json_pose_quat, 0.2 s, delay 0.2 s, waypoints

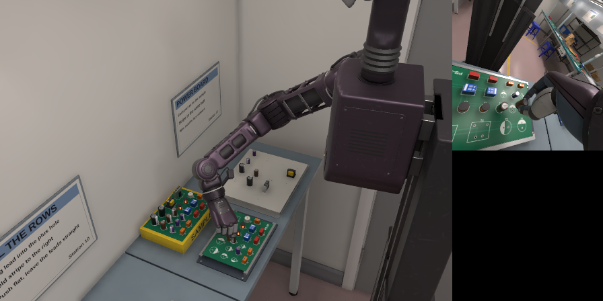R 365 -14 879, 0 0 -100, -77 64 0, 4, tips 12 27 104, 13 51 105, 6 38 52, -8 36 47, -18 35 43. Base. Camera 63 790 1792, 29 -76 -59, -94 -33 -3
{"arm": {"position": [0.365, -0.014, 0.879], "rotation": [0.002, 0.426, -0.905, 0.001], "gripper": 0.004, "thumb": [0.012, 0.027, 0.104], "index": [0.013, 0.051, 0.105], "middle": [0.006, 0.038, 0.052], "ring": [-0.008, 0.036, 0.047], "little": [-0.018, 0.035, 0.043]}, "base": [0.000, 0.000, 0.000]}

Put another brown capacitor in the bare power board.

{"arm": {"position": [0.366, -0.010, 0.857], "rotation": [-0.001, 0.441, -0.898, 0.001], "gripper": 0.000, "thumb": [0.013, 0.040, 0.100], "index": [0.015, 0.039, 0.101], "little": [-0.018, 0.034, 0.043]}, "base": [0.001, 0.000, 0.000]}
